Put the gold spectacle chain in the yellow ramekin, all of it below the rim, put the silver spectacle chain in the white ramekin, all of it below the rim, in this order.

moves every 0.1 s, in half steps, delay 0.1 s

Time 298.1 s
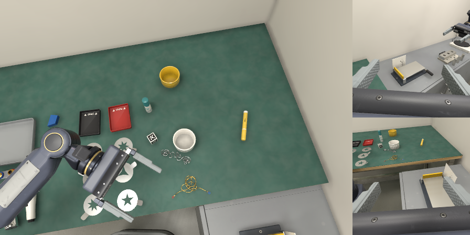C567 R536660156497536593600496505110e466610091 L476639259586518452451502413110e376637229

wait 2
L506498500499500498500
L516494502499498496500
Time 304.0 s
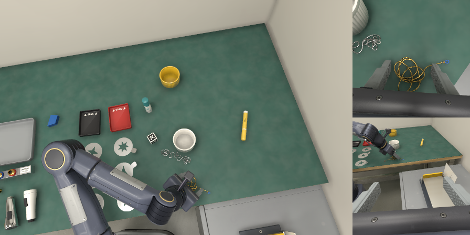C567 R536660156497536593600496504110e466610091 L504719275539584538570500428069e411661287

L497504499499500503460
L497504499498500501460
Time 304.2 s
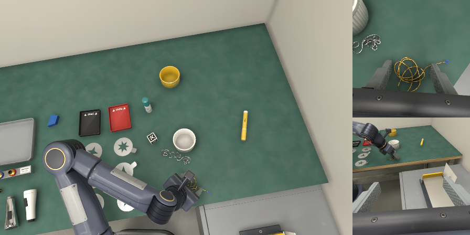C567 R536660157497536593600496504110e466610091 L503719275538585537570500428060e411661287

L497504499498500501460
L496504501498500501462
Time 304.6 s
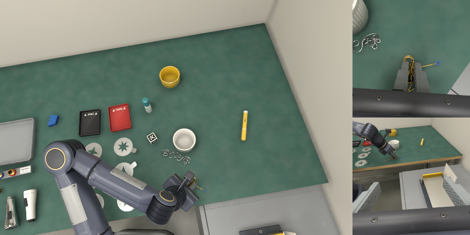C567 R536660157497536593600496505110e466610091 L503719275538585537570500428004e411661287

hold
hold
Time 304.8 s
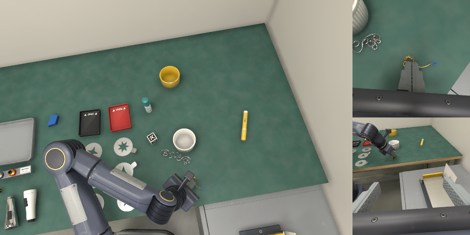C567 R536660156497536593600496505110e466610091 L503719275538585537570500428000e411661288

hold
hold
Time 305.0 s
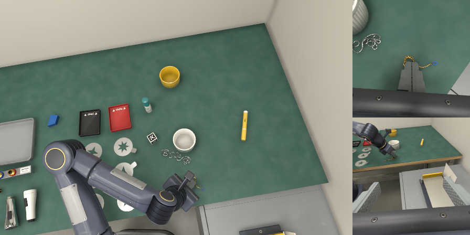C567 R536660156497536593600496504110e466610091 L503719275538585537570500428000e411661288

L498486501
L498464501
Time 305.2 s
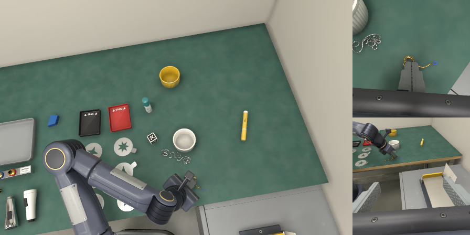C567 R536660156497536593600496504110e466610091 L503719275538585537570500428000e411661288

L500436500500496500500e498474488
L500414500500492500500e503466486
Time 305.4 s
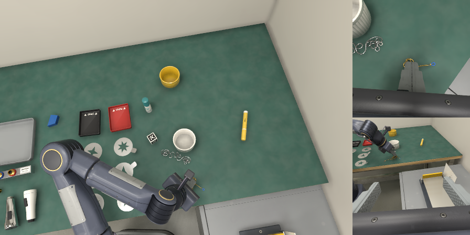C567 R536660157497536593600496504110e466610091 L503712276537585537571500429000e410658286

L497404499500486500500e507458484
L497404499500484500500e513454484
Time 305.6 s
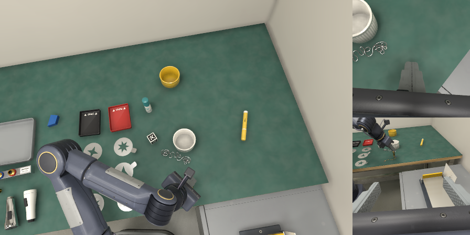C567 R536660157497536593600496504110e466610091 L503705276536585538572500431000e411656285

R497500499 L497404499502482499500e515454483
L498406501502482499500e516454481
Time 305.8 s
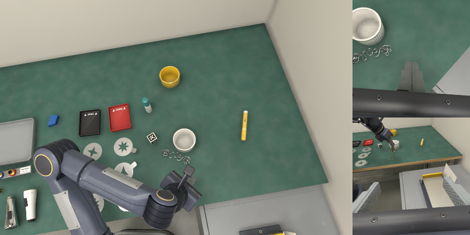C567 R536660157497536593600496505110e466610091 L503694276534585540577500436000e412651284

L498406501502480499500e518454480
L497408499504482499500e519454478
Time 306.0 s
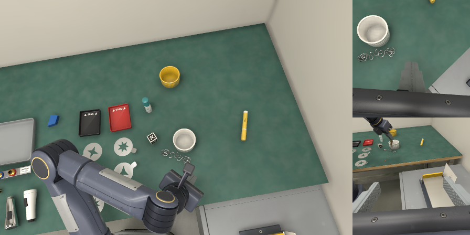C567 R536660157497536593600496504110e466610091 L503685276531585543581500441000e413647282

L497424499504484499500e516464481
L497446499502488499500
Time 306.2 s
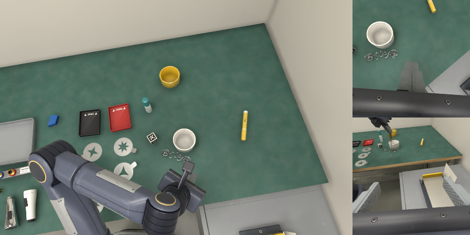C567 R536660157497536593600496504110e466610091 L503674276528584546585500448000e416640278

L497470499
hold
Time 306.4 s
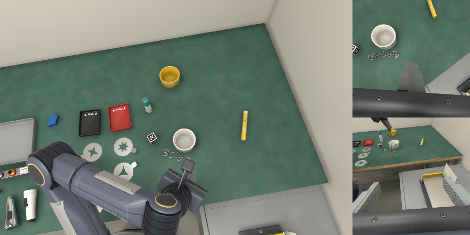C567 R536660157497536593600496504110e466610091 L503670276527584547586500450000e417639278

hold
hold
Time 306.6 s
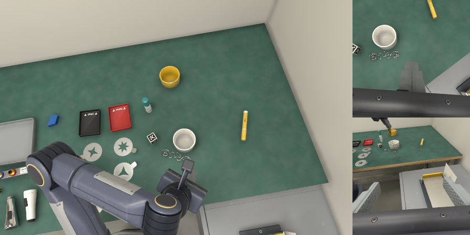C567 R536660157497536593600496504110e466610091 L503670276527584547587500450000e417638277

hold
hold
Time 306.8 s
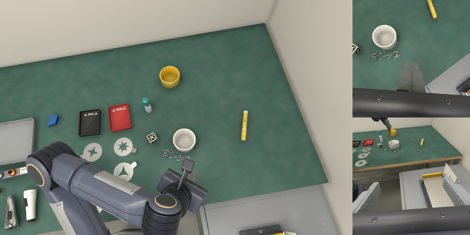C567 R536660157497536593600496504110e466610091 L503670276527584547587500450000e417638277

L497498499
hold
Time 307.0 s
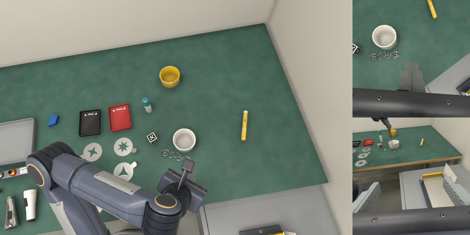C567 R536660157497536593600496504110e466610091 L503670276527584547587500450000e417638277

hold
hold
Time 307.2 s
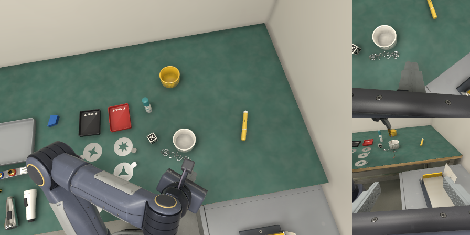C567 R536660157497536593600496504110e466610091 L503670276527584547587500450000e417639277

hold
hold
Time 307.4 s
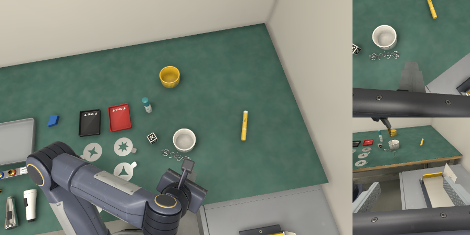C567 R536660157497536593600496504110e466610091 L503670276527584547587500450000e417639277

hold
hold
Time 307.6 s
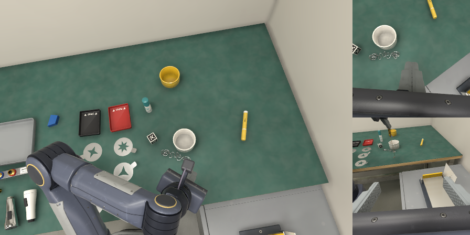C567 R536660157497536593600496504110e466610091 L503670276527584547587500450000e417639277

hold
hold
